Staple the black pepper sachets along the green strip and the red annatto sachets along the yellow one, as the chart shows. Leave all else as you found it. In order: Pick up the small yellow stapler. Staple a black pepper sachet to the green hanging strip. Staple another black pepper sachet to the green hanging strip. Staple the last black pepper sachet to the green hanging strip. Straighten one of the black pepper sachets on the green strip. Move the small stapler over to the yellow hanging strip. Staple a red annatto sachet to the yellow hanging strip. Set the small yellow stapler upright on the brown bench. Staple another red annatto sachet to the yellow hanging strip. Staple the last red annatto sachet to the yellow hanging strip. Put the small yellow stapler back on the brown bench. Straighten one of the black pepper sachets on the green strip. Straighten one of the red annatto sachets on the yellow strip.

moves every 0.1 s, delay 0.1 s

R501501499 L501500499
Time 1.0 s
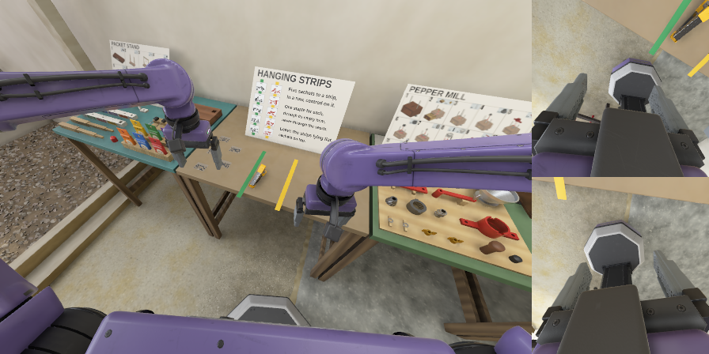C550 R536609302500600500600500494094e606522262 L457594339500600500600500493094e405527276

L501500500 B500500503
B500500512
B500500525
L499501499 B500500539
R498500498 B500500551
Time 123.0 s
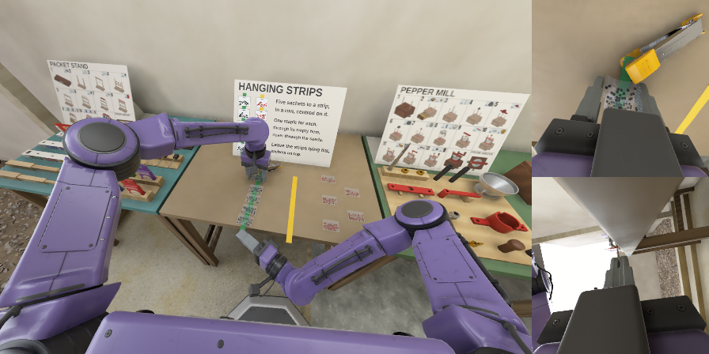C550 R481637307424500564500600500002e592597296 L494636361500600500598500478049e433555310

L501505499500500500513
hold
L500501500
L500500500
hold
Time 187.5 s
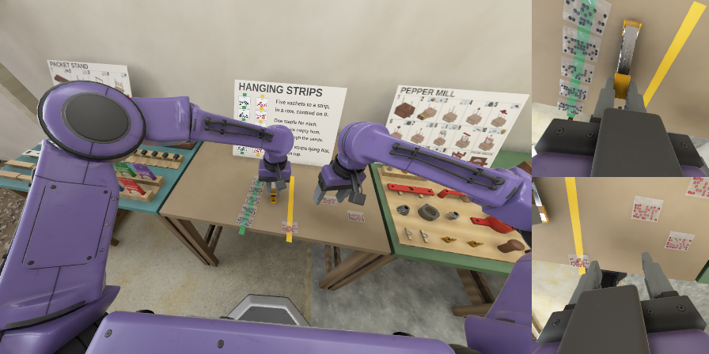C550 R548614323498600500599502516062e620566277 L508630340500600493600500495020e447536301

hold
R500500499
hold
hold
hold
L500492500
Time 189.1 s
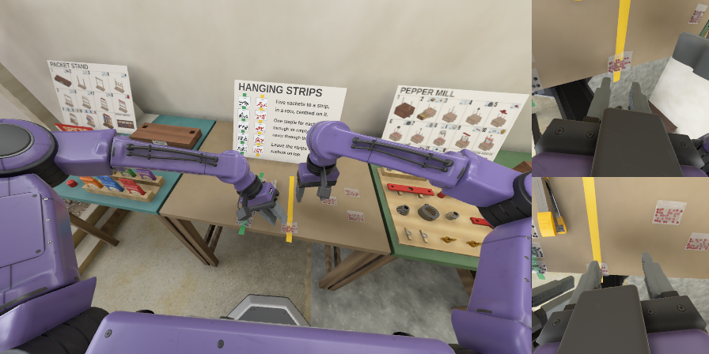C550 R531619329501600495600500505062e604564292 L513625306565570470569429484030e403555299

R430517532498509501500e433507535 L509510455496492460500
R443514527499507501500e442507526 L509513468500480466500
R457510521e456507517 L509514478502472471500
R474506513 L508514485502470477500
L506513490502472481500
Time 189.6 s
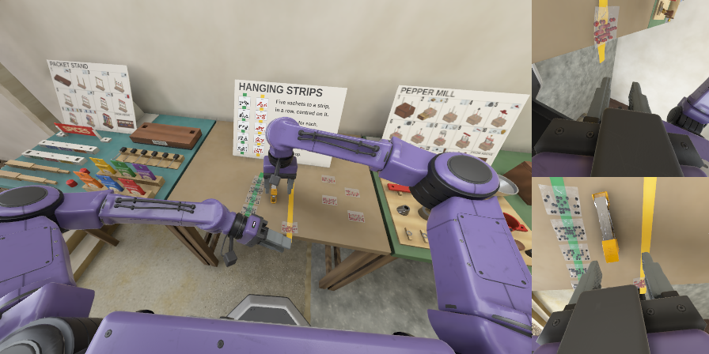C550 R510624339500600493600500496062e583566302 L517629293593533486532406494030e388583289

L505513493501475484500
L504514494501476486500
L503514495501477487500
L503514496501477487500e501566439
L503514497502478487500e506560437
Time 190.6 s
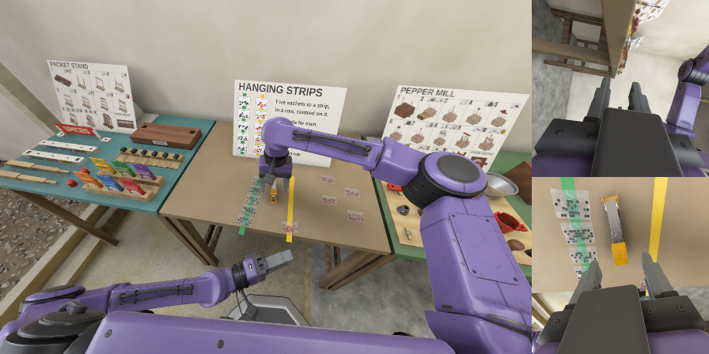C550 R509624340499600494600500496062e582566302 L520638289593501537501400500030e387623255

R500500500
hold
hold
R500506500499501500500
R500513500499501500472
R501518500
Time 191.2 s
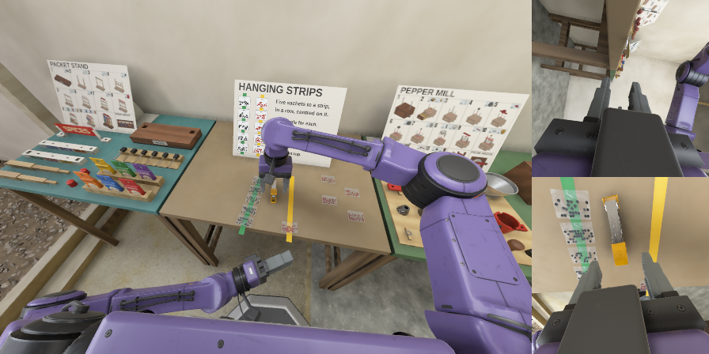C550 R509625340500600493600500495047e582567302 L520638289592500538500400500030e388623254

R500519500
R500514499
hold
hold
hold
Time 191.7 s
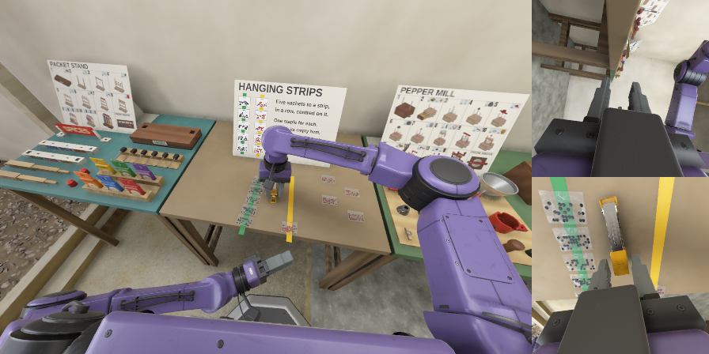C550 R509630339499600493600500495034e582569302 L520638289592500538500400500030e388623254

hold
R500500500500500500467
hold
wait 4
R501492500e500498500
R501486498500498500500e502496499
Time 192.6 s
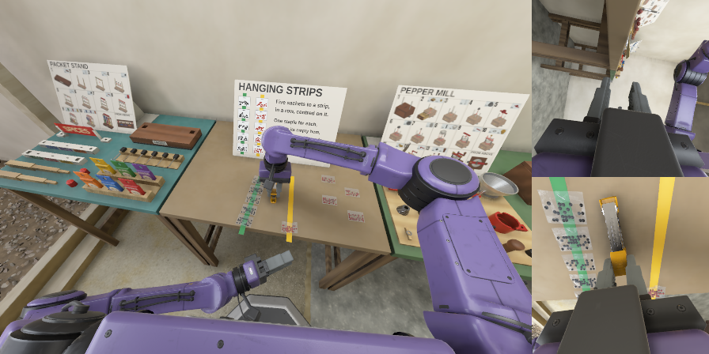C550 R509630339499600493600500495020e582569302 L520638289592500538500400500030e387623254

R504484493500487500500e506497498
R506488487500473500500e508501498
R510494481500460500500e513508497
R511499478500451500500e514513497
R512502476500447500500e515513496
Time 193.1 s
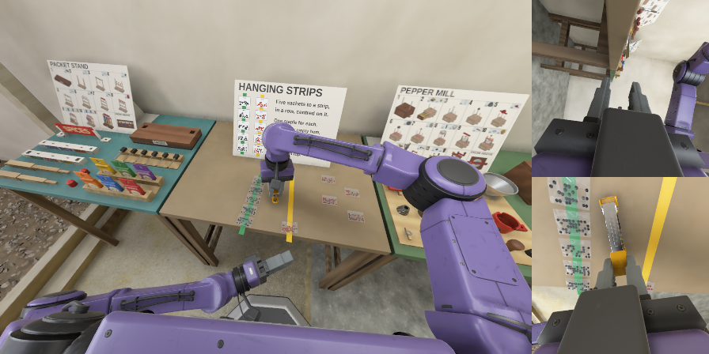C550 R510626336501600493598501522020e585570301 L520638289592500538500400500030e388623254

R512503476500448499500e515516496
R510503479500456499500e513514496
R508502484500467499500e509510497
R505502491500480500500
R503501496500489500500
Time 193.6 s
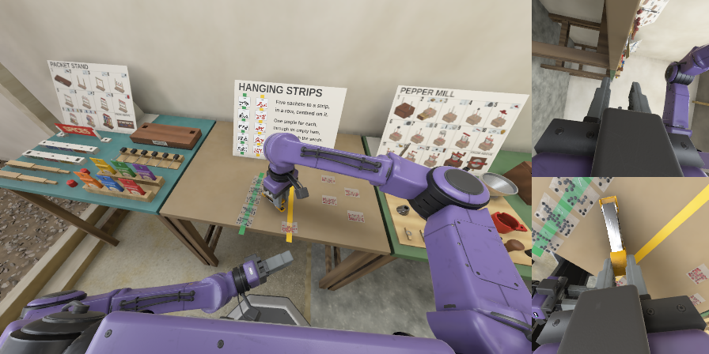C550 R514627328505600495569500573020e590575300 L520638289592500538500400500030e387624254

hold
R500500499
hold
hold
Re499492500
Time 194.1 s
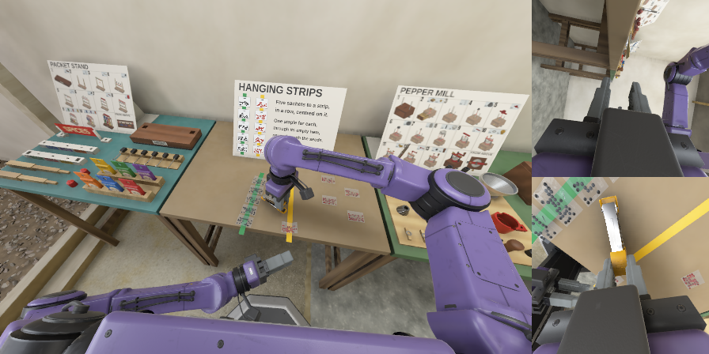C550 R515628327505600495564500577020e590575300 L520638289592500538500400500030e388624254

Re499476499
Re498460497
Re495450495
R500499500e492447493
Re488446491
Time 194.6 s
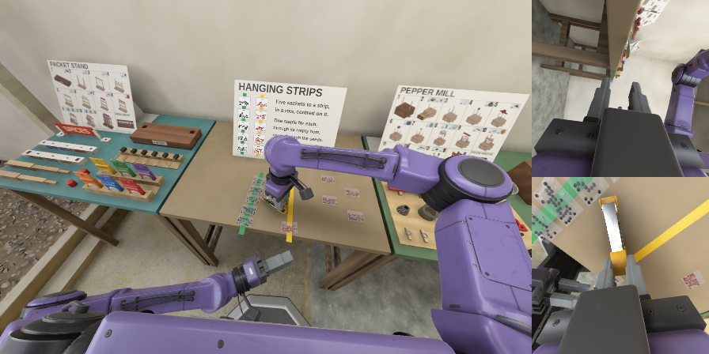C550 R515627327506600495564500577020e589562299 L520638289592500538500400500030e388623254

Re484446489
Re480447487
Re479454487
hold
hold
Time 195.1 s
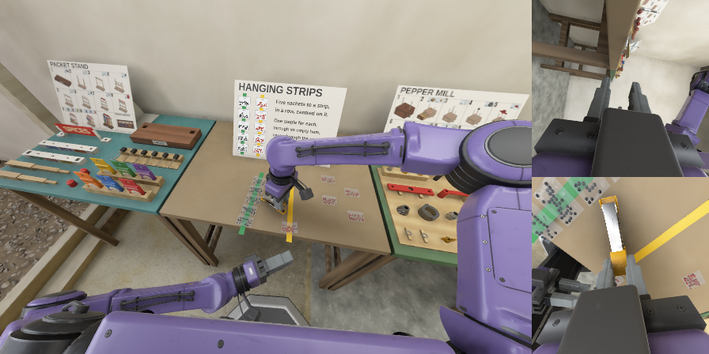C550 R515628327506600495564500577020e583544295 L520638289592500538500400500030e388624254

hold
hold
hold
L500500501
L501500508
L502500516
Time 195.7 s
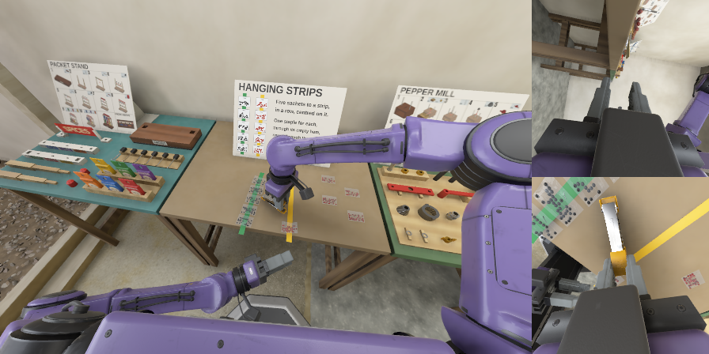C550 R515627327505600495564500577020e582542294 L520638290592500538500400500030e388624254

L503500523
L504500526
L503500523
R500500500 L503499519
R500502500 L501500512499500499500
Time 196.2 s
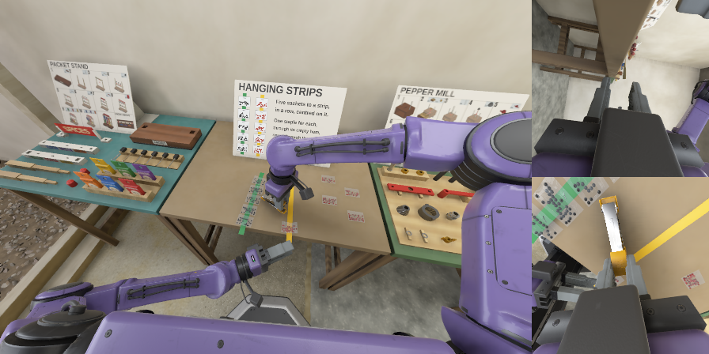C550 R515627327505600495564500577020e582542294 L521638298592500538500400500030e389624259

R500505501 L501500507499500499470
R500507501 L500500503
R500507501 L500500501500500500500
R500505500
R500503500
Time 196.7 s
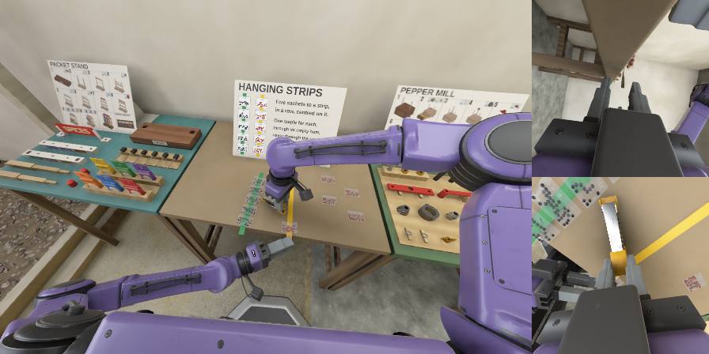C550 R515630327505600495564500577020e581543295 L521638300592500538500400501025e390624260

hold
hold
hold
hold
hold
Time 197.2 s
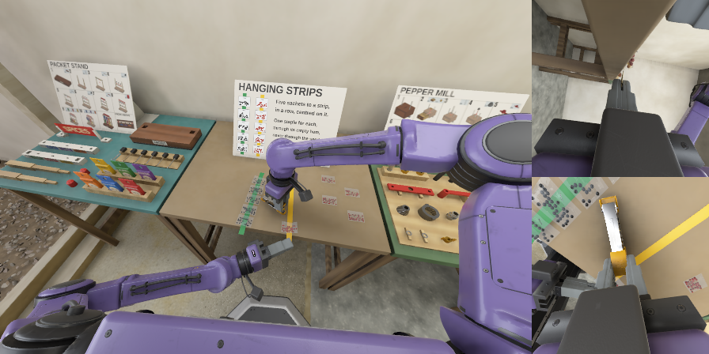C550 R515630327505600495564500577020e581543295 L521638300592500538500400501001e390624260

L500496500
L500493500e499499499
L500489500e498498501
L500489500e498497502
L500491499e498497503
Le499498502
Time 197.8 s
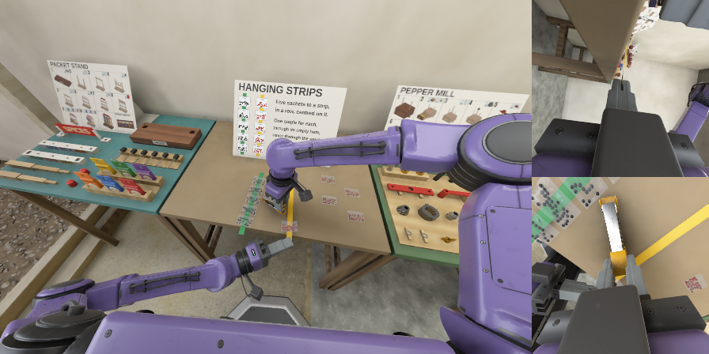C550 R515630327505600495564500577020e581543295 L521635300592500538500400501001e389623260

hold
hold
hold
L500498500
R501500500 L500496500
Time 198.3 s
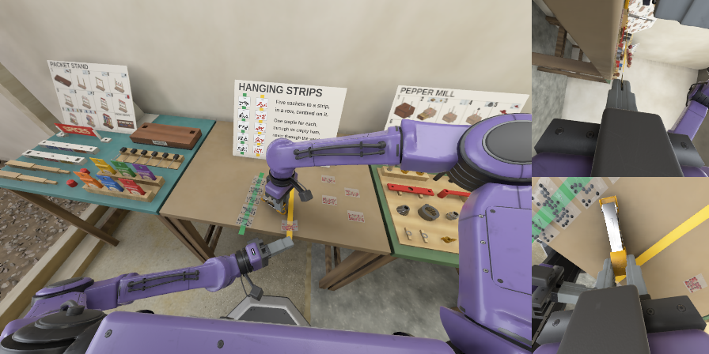C550 R515630327505600495564500577020e581543295 L521634300592500538500400500001e389623260

R504500499
R507500499
R511500498
R513500498 L501499500
R514501499500501500500
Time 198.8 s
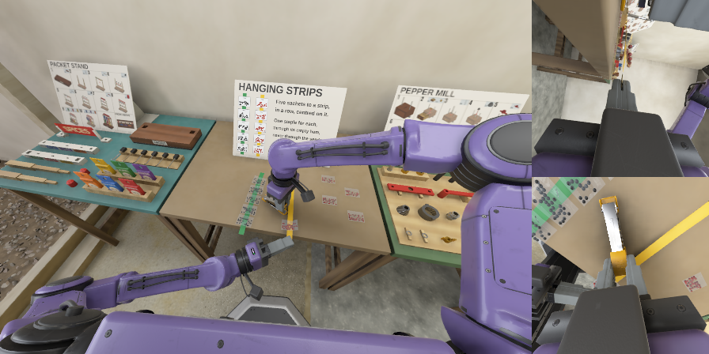C550 R517630327505600495564500577020e584543294 L521633300592500538500400501001e389623261

R513501501500504500500
R510501505500510500500 L500500500
R508500509500517500500
R506500512500522500500 L500502500
R505499514501524500500 L500504500
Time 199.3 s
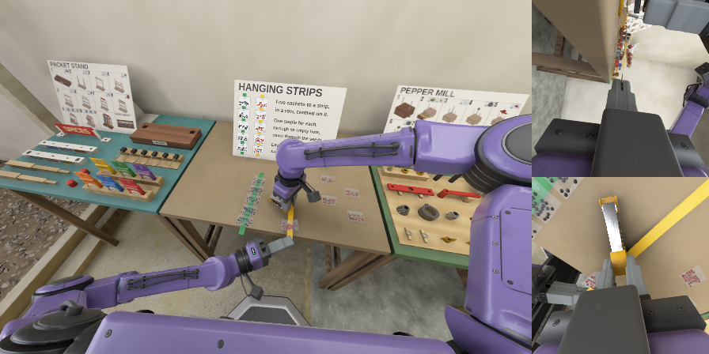C550 R521630328505600495572500570020e585542293 L521633300592500538500400501001e389623261

R504500514501523500500e497499500 L500506500
R503500512501521500500 L500507500
R502500509500515501500 L500508500
R501500505 L500508500
L500508500
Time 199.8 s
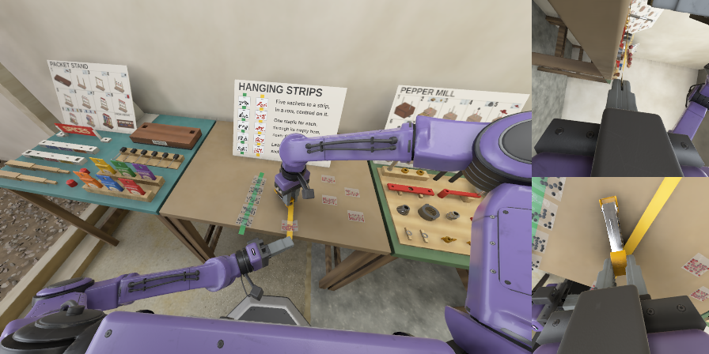C550 R522630333503600494588500548020e584541293 L521635300592500538500400501001e390624260

R501500500500501500500 L500507500e502504493
hold
L500503500
R500500500
hold
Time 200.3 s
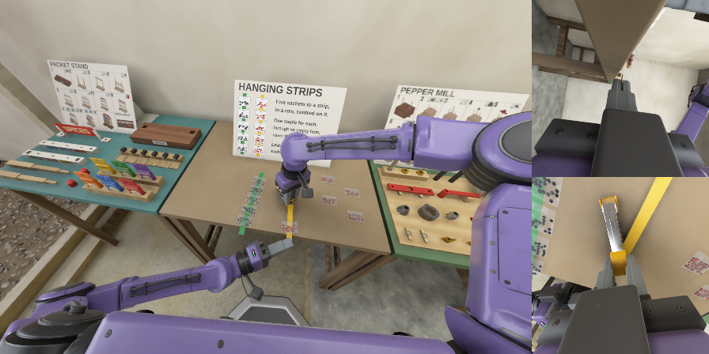C550 R523630333503600494589500546020e584541293 L521638300592500538500400500001e390625258

hold
hold
R500500500500500500524
hold
hold
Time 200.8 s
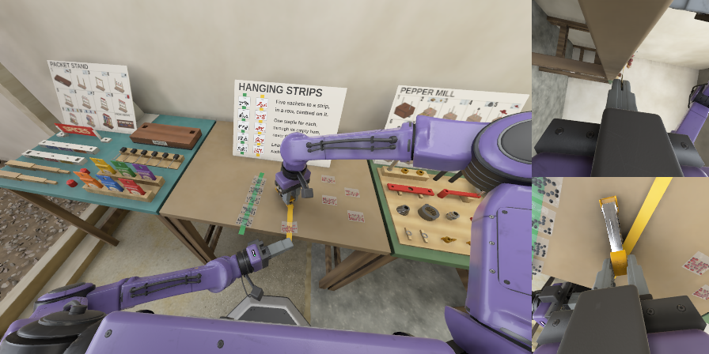C550 R523630333503600494589500546044e584541293 L521638300592500538500400501001e390625258

hold
R500496500500500500518
R500489499
R508482498500503500500
R523479496501508500500
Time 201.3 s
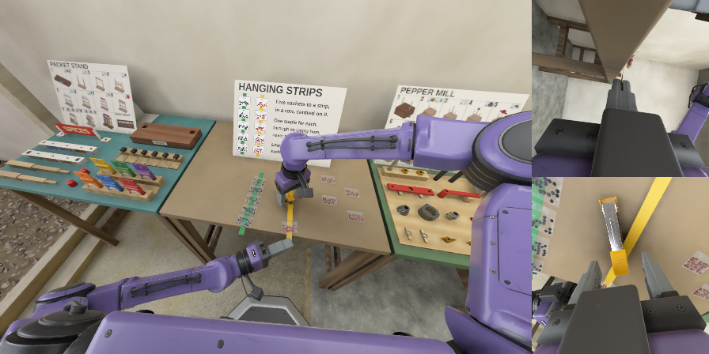C550 R523629333503600494589500546062e585540292 L521638300592500538500400501001e390625258

R542481493501513500500e536487476
R560488491502518501500e548491469
R570496489502522501500e555496464
R576502488502524501500e556500459
R577507487502525500500e553504457
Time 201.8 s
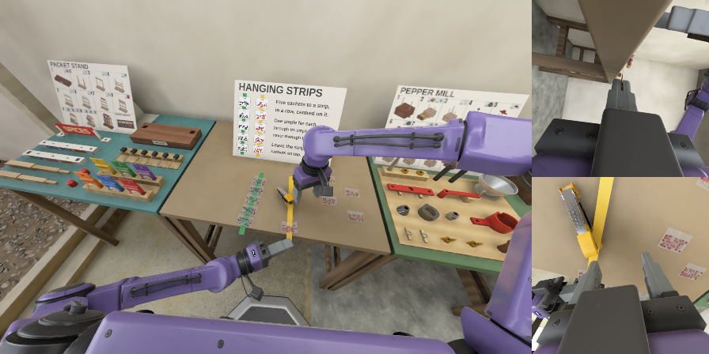C550 R540624331501600496596500528062e601537281 L521638300592500538500400501001e390625258

R578510487502524500500e551509456
R576512487502524500500e547513456
R574514487502523500500e543516456
R565513489502521499500e535517461
R551511491501516499500
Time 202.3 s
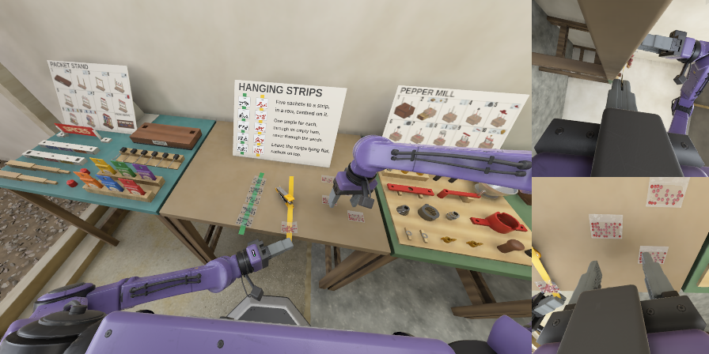C550 R569627326499600499600501497062e619541264 L521638300592500538500400501001e390625258

R534508494500511499500
hold
R509502499
hold
hold
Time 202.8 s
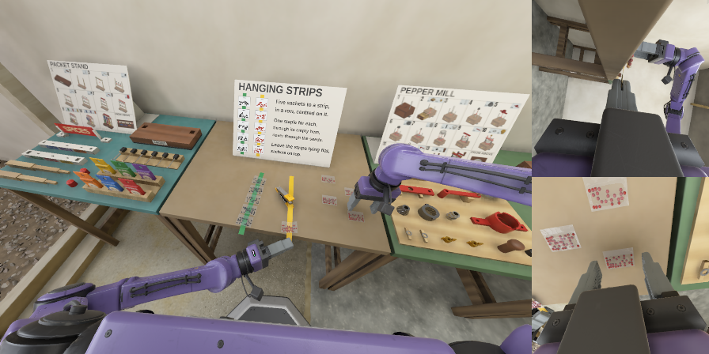C550 R580630324500600500599500485062e623544259 L521638300592500538500400501001e390625258

hold
hold
R498507497501501500500
R496514495501502500500
R495520493501503500500
R495522493
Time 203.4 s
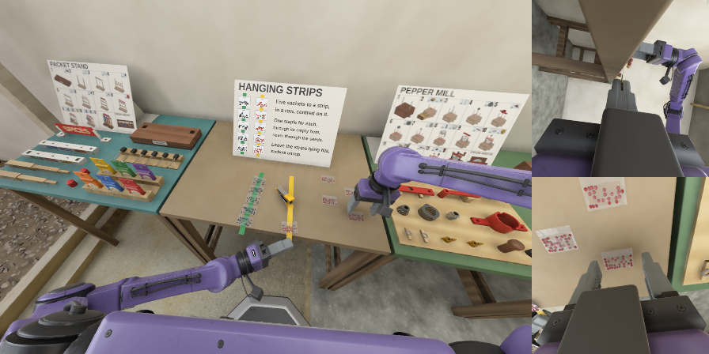C550 R579633323500600500599500484062e623544260 L521638300592500538500400501001e390625258

R496519495500502500500
R498516497
hold
hold
hold
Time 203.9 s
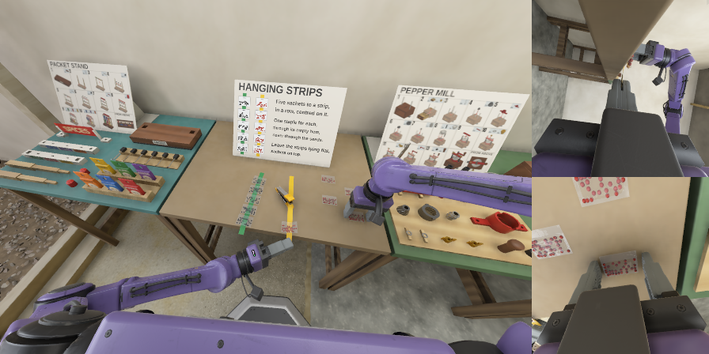C550 R578638322500600500598500482062e623545262 L521638300592500538500400501001e390625258

hold
hold
R500500500500500500487
hold
hold
R500500500
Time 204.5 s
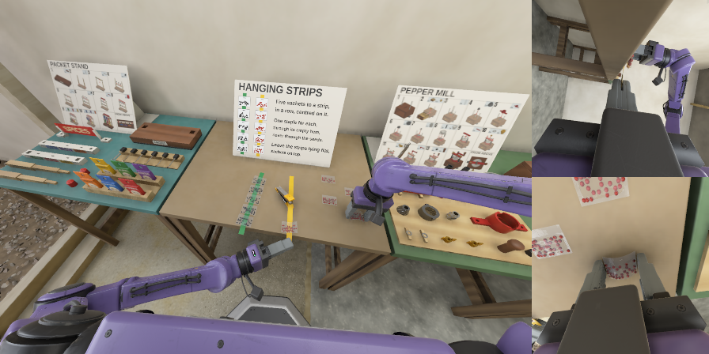C550 R578638322500600500598500482049e623545262 L521638300592500538500400501001e390625258

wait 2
R500500500500500500503
R500500500500500500490
R500496501500500500496
R500491501
R500486501
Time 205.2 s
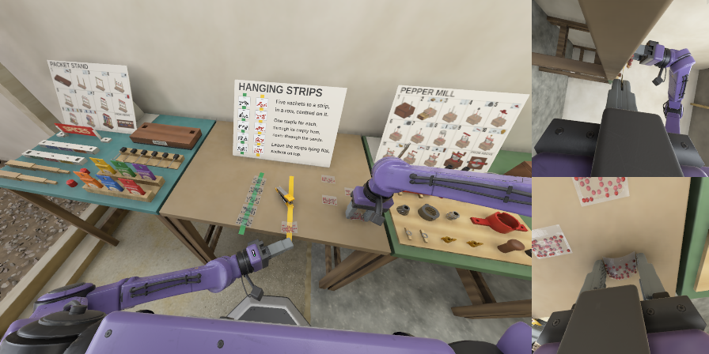C550 R578637322500600500598500482048e623545261 L521638300592500538500400501001e390625258

R500483501
R500486500
hold
R500496500
hold
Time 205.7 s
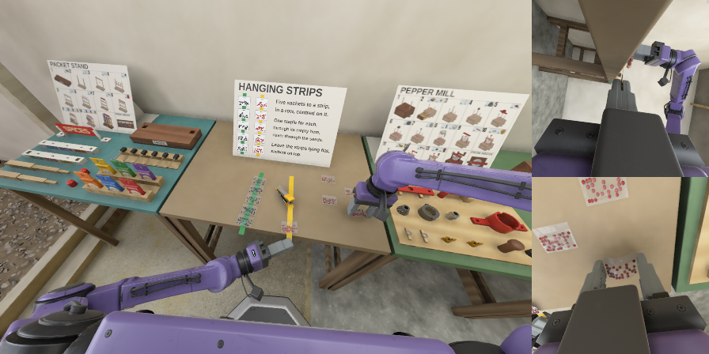C550 R578633322500600500598500482048e623543260 L521638300592500538500400501001e390625258

hold
R492500500
R482499500500499500500
R463499499e483489521
R447499499500498500500e474485529
R434499498500497500500e465483536
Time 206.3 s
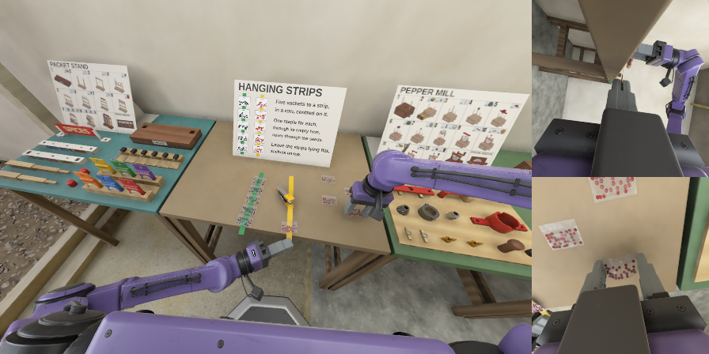C550 R572633322500600500598500483048e618540264 L521638300592500538500400501001e390625258

R428499498e457482539
R424498497500497501500e453484539
R424498497500497501500e450486537
R428500498e450490534
R433502499500498501500e452494531
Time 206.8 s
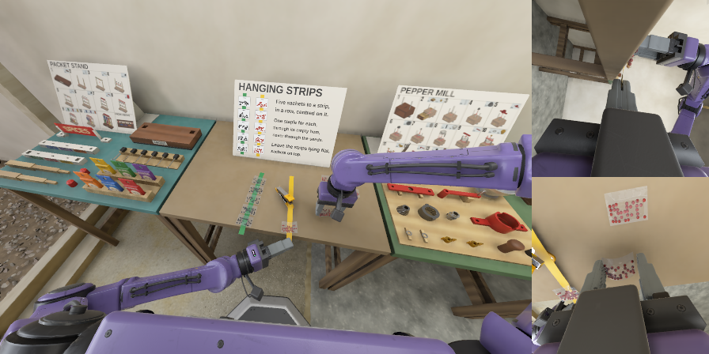C550 R546632322501600500599499486048e601534279 L521638300592500538500400501001e390625258

R440504501e455499527
R448507502500499501500
R459509503
R470511503
R482512502
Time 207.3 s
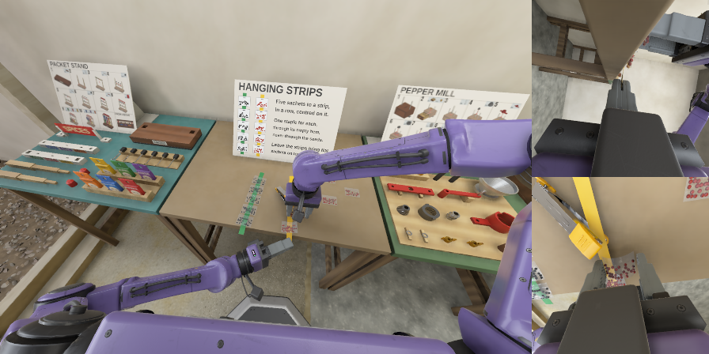C550 R525634322501600500599499488048e586534288 L521638300592500538500400501001e390625258

R491512501
R497509500
R500506500500500501514
R500502500
hold
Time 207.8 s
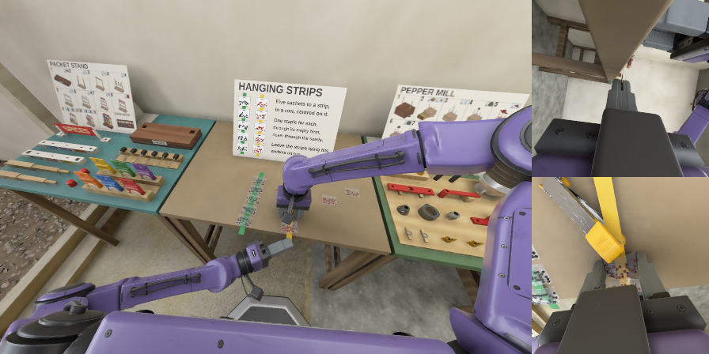C550 R522638322500600500599500488062e583535290 L521638300592500538500400501001e390625258

hold
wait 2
R500492501
R500484503500498500500
R501480509499487499500e508502499
R501482516497474499500
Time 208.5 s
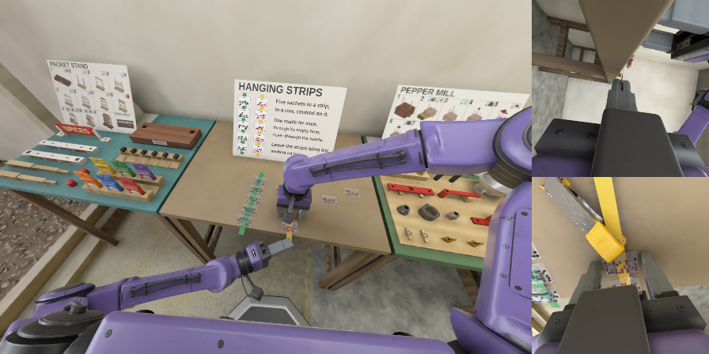C550 R522635323500600500599500489062e584535289 L521638300592500538500400501001e390625258

R501487523495462499500
R501491528495457499500
R501494525495461499500e501523513
R501496519497469499500
R501497512498480500500
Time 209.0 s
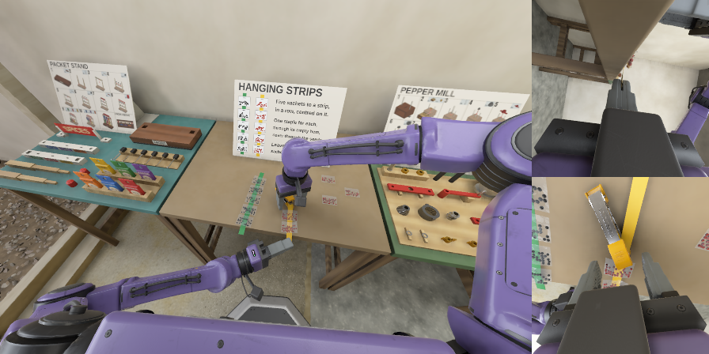C550 R522631331502600495594500534062e586542293 L521638300592500538500400501001e390625258

hold
hold
hold
hold
hold
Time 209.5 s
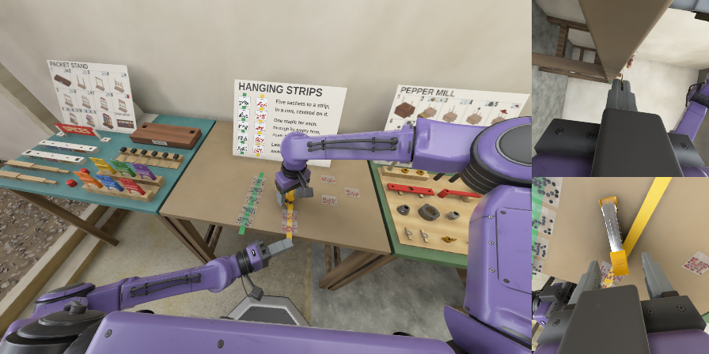C550 R523630333503600494589500546062e586544294 L521637300592500538500400501001e390625258

R500500500500500500460
R500500500500500500460
R500500500500500500460
R500500500500500500468
hold
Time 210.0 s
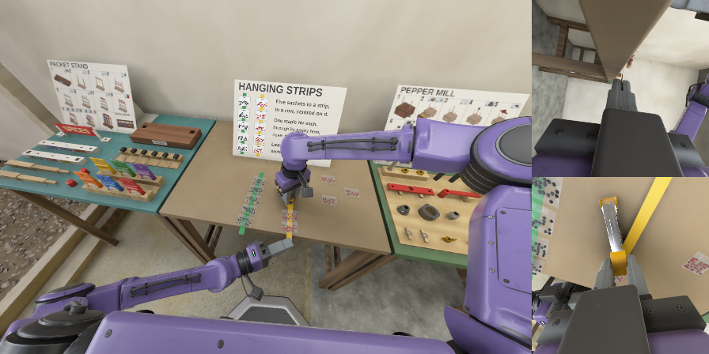C550 R523630333503600494589500546020e586544294 L521637300592500538500400501001e390625258

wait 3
R500500497
R499500495
R499500492
R498500490
R498500490500499499500
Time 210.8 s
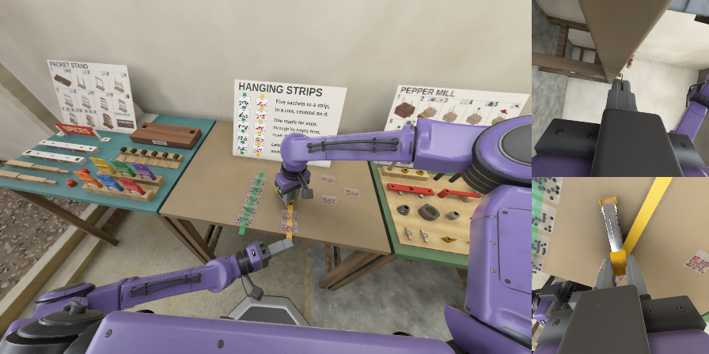C550 R522630332503600494589500546020e586543293 L521637300592500538500400501001e390625258

R498500490
R499500490
R499501491
hold
R500501496
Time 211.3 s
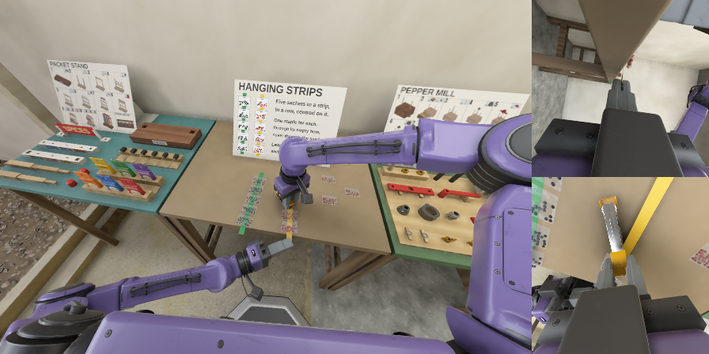C550 R522630328504600494588499547020e586542293 L521637300592500538500400501001e390625258

hold
hold
hold
R500501499500500500512
hold
hold
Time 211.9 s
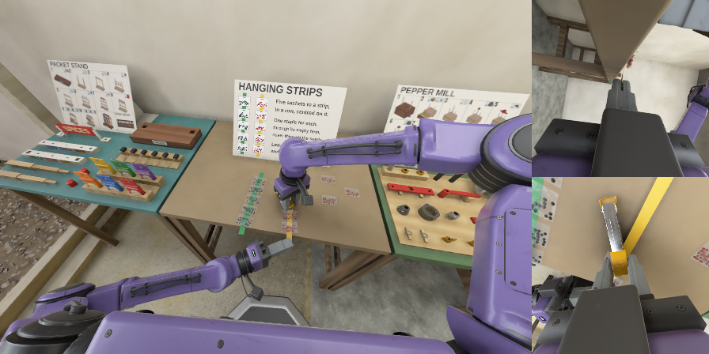C550 R522630328504600494588499547032e586541292 L521637300592500538500400501001e390625258

hold
R500495501
R500487501499500500500
R498474504e502493496
R496461509
R495456513
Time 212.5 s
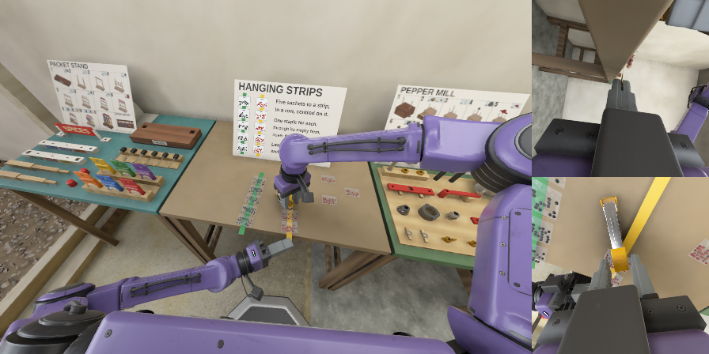C550 R521625329503600494588500547032e586540291 L521638300592500538500400500001e390625258

R495459514
R496470511
hold
R499492503
hold
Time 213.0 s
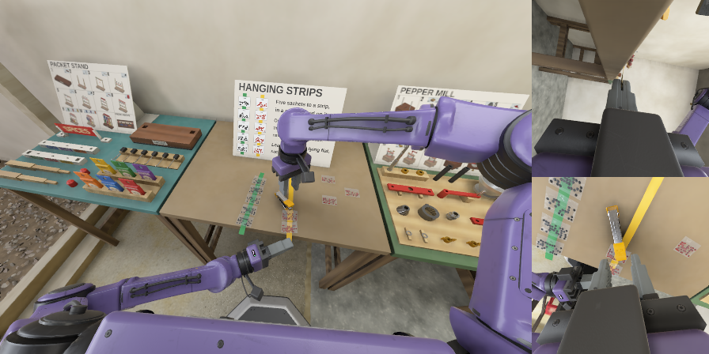C550 R520614333504600494588500547032e584536290 L521638300592500538500400501001e390625258

R500499500500500501468
hold
hold
R500500500500500500500
hold
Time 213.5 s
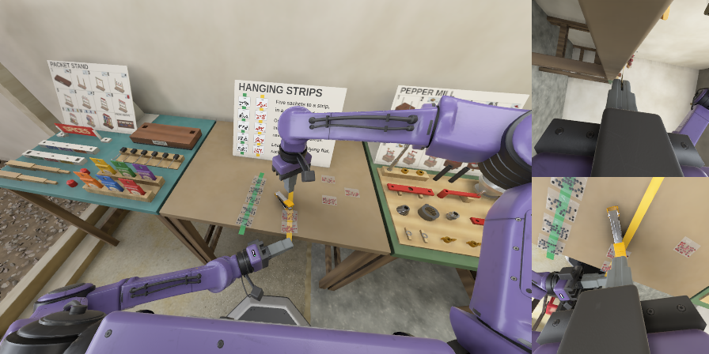C550 R520614333503600494588501547000e585536290 L521638300592500538500400501001e390625258

hold
hold
hold
R502509497
R511557479e513519507
